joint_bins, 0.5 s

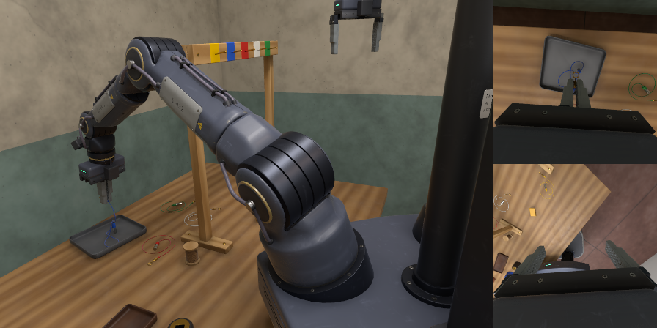R joints -28 27 -10 55 -15 104 16, 490 -154 1272, 0 0 -100, 0 -100 0, 110. L joints 21 53 -26 55 3 53 10, 563 556 907, 12 12 -99, 72 -70 0, 5. Torso joints 561. Base. Camera -353 350 1298, 92 -21 -34, -24 -97 -5

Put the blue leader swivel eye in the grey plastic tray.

128 128 128 128 128 128 128 255 161 173 139 76 136 143 114 0 128 128 128 128
